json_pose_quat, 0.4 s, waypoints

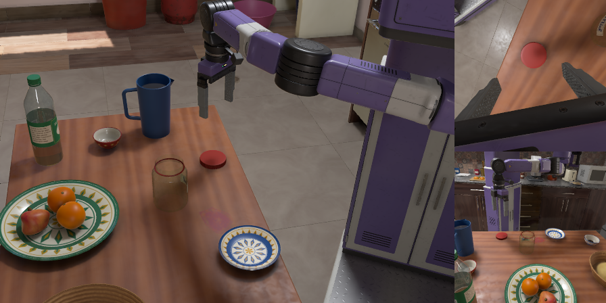R 141 -646 192, 0 1 -100, 96 -28 -1, 104. Camera 1371 -189 964, -77 -26 -58, -34 94 3
{"arm": {"position": [0.141, -0.646, 0.192], "rotation": [0.003, -0.801, -0.599, 0.000], "gripper": 0.104}}

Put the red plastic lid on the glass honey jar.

{"arm": {"position": [0.151, -0.654, 0.172], "rotation": [0.001, -0.755, -0.656, -0.002]}}
